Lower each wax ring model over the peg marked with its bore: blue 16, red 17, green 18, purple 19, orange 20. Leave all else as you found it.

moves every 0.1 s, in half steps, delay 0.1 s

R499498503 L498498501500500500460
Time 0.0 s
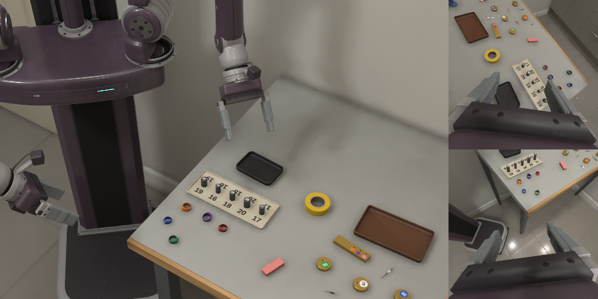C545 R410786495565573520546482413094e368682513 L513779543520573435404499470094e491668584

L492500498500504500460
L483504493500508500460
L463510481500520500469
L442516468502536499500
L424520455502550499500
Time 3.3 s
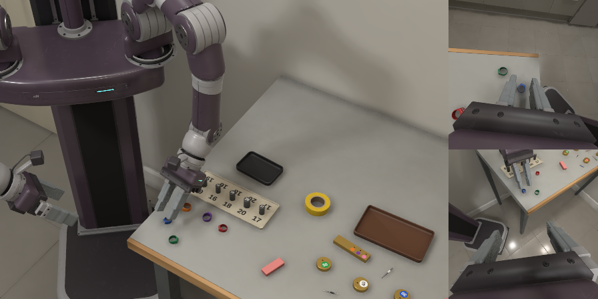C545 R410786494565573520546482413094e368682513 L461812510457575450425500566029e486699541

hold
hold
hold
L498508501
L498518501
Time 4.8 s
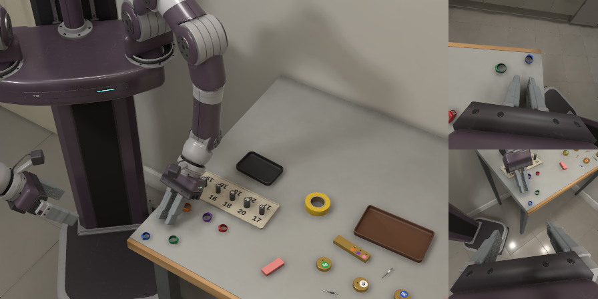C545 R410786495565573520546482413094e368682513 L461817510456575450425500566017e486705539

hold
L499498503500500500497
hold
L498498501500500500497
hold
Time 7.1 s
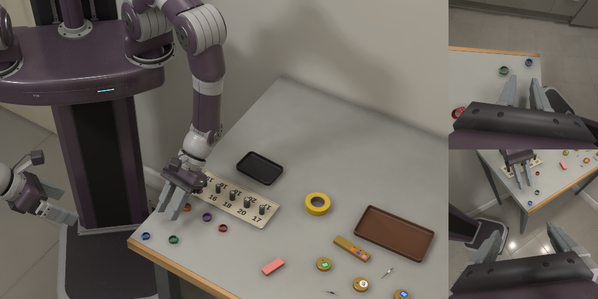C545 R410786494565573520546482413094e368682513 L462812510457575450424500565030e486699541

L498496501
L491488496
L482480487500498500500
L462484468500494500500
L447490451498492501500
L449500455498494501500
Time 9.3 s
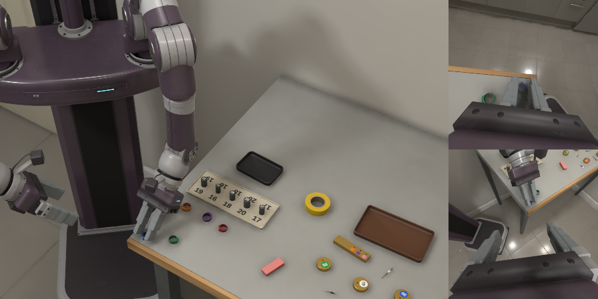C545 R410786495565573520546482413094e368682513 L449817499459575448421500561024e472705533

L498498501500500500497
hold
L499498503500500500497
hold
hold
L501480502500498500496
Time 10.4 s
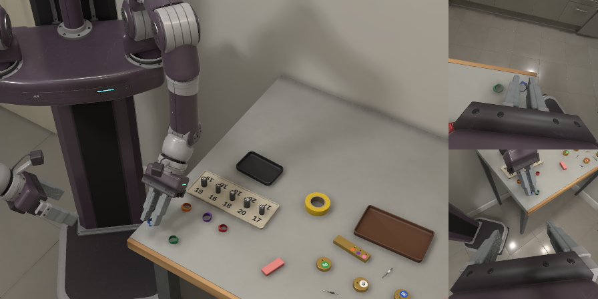C545 R410786495565573520546482413094e368682513 L455807503464575444416500554018e475694539

L583496567500478500500
L584500568502478499500
L584502568502478499500
L581502568502478499500
L574504562502478499500
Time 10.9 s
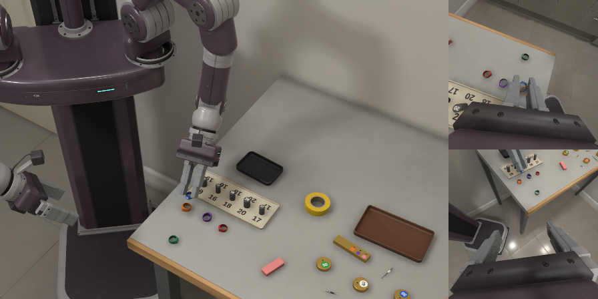C545 R410786494565573520546482413094e368682513 L478805521476575438407500536018e494692555

L563506555502482499500
L545508537502488499500
L527512522502492499500
L510512510
L502508504
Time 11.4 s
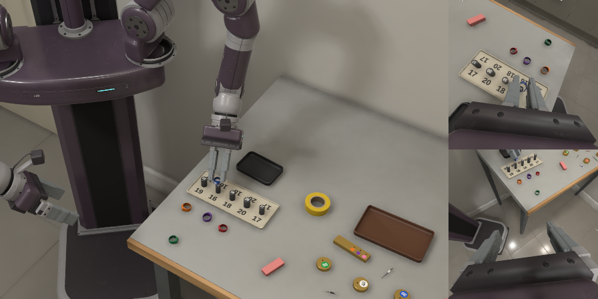C545 R410786495565573520546482413094e368682513 L493807533485575436402500522018e505694569

L499504503
hold
hold
hold
L496504500
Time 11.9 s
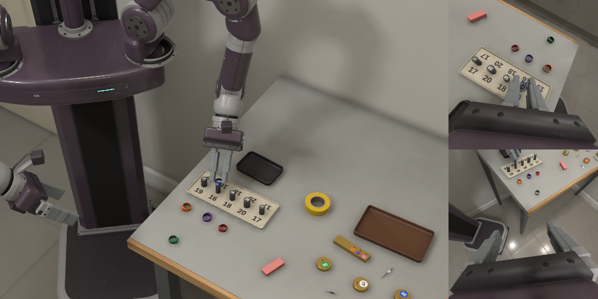C545 R410786495565573520546482413094e368682513 L493808533486575436402500521018e505695569

L495510498
L496514500
L498518501
L499522503
L501524502
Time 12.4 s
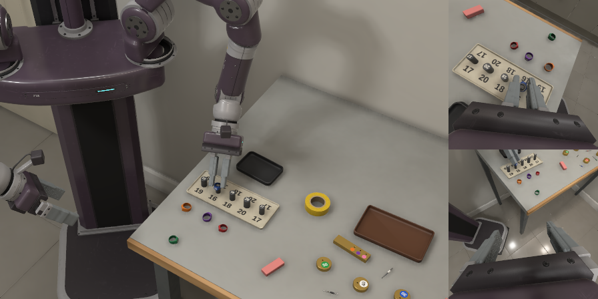C545 R410786495565573520546482413094e368682513 L493813533486575436402500522018e506699568

L499518503
L498510501
hold
hold
hold
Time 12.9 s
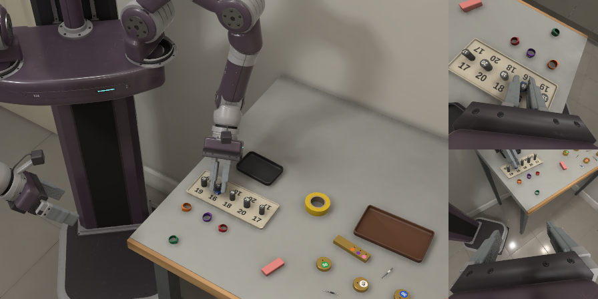C545 R410786495565573520546482413094e368682513 L493816533486575436402500521018e507704568

L497498504500500500510
L499498503500500500505
L498498501
hold
L498484501
L498460501
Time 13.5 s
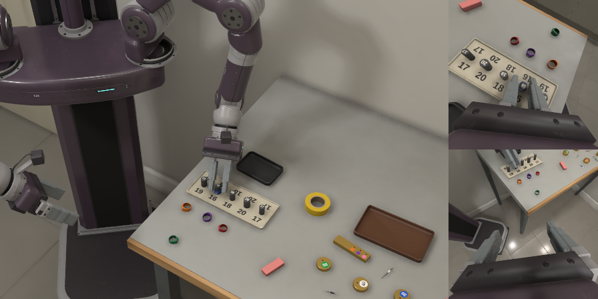C545 R410786495565573520546482413094e368682513 L493816533486575436402500521023e507704568

L499450489498498501508
L503452462498494501500
L507464437497492499500
L508480421497492499500
L508496414496492502500
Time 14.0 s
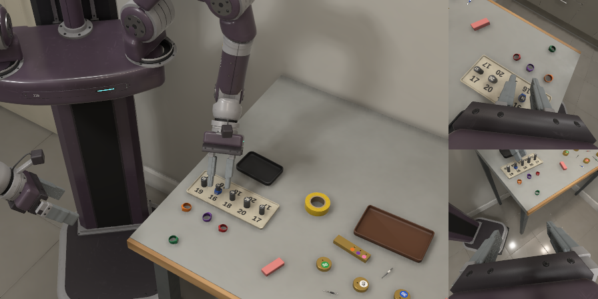C545 R410786495565573520546482413094e368682513 L494806525489575435402500517031e501693563

L508508417496490502500
L505516434497490499500
L501526459
L499526480497496499500
L499518494
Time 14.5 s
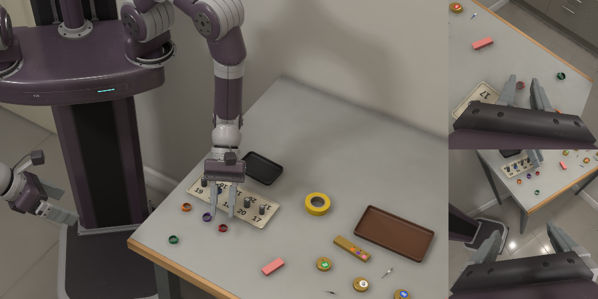C545 R410786494565573520546482413094e368682513 L496809505493574433401500510031e495697549

L498510501
hold
L498498501
hold
hold
L500508500
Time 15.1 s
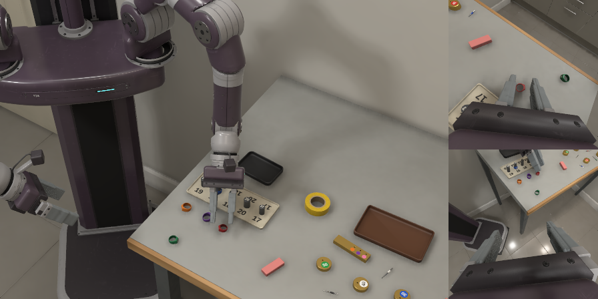C545 R410786495565573520546482413094e368682513 L496812504494574433400500509031e495700548

L501516497
L501518497502500499500
L501516497502500499497
L500512500
L499506503500500500497
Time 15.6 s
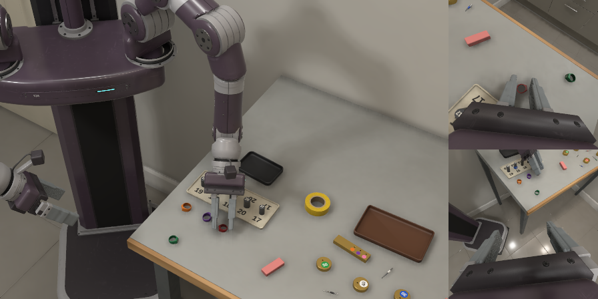C545 R410786494565573520546482413094e368682513 L496817503494574433400500509028e495704547

hold
L498498501500500500497
L498498501
L498498501500500500497
hold
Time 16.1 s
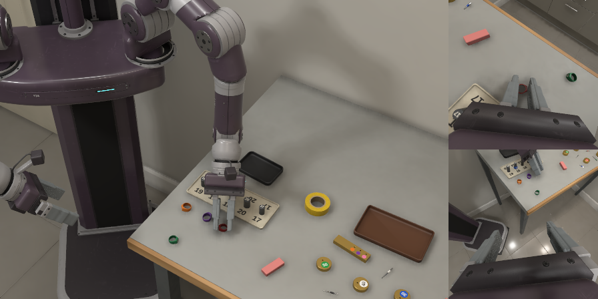C545 R410786495565573520546482413094e368682513 L496817503494574433400500509019e496705546

L498500501500500500497
hold
L499498503500500500497
hold
L498498501499500498497
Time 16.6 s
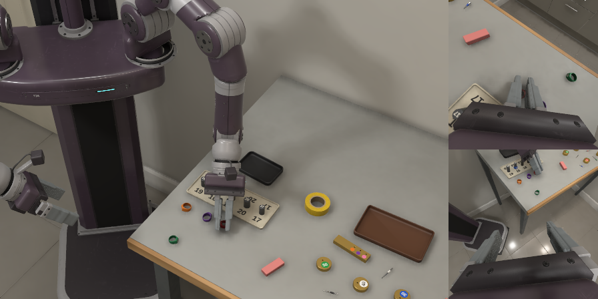C545 R410786495565573520546482413094e368682513 L496817503493574433400500509013e496705546

L498498501
L499498503500500500497
hold
L498498501500500500497
hold
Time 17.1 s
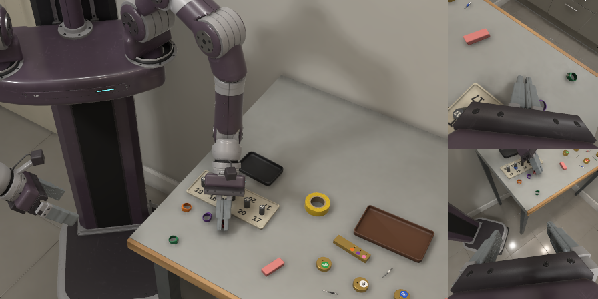C545 R410786495565573520546482413094e368682513 L496817503494574433400500509000e496705546

hold
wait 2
L499482503500500500531
L499466503
L501466506498498501500
L502474508
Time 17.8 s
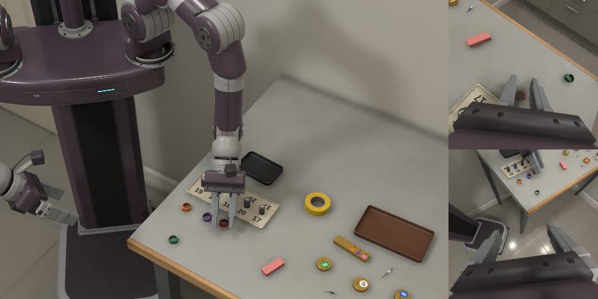C545 R410786494565573520546482413094e368682513 L496814503494574433400500509031e495702547

L502490504
L500504500
hold
L498500501
hold
